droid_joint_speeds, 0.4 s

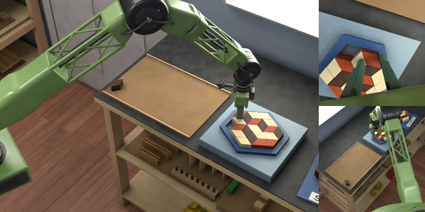R joints 15 55 83 0 42 24, 960 -247 70, -1 0 -100, 63 77 0, 35. Torso joints 708. Base. Camera 39 -1288 1485, 34 62 -70, 85 -52 -4

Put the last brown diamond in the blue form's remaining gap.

[-0.03, -0.07, 0.07, 0.00, 0.00, 0.01, 0.66, 0.000, 0.000, 0.000, 0.000]
